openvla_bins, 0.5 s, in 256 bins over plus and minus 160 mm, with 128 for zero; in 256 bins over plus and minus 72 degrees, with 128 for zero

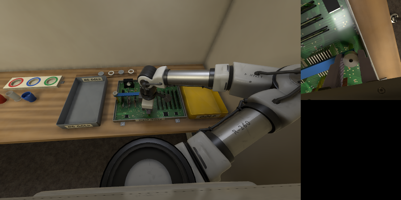R -7 47 601, 0 58 82, -12 81 -58, 26. Base. Head -2 54. Camera 1411, 0 -58 -81

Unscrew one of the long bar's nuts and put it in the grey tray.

128 128 128 128 79 60 46 128 128 128 128 128
